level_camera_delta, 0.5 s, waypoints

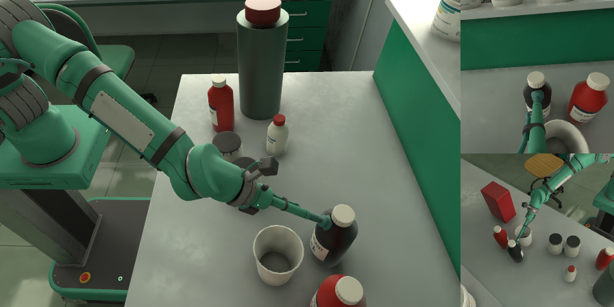R 171 583 285, 80 60 -3, 2 -7 -100, 0. Camera 746, -4 77 64, 100 5 0

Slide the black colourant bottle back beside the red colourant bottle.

R503500476500501500500
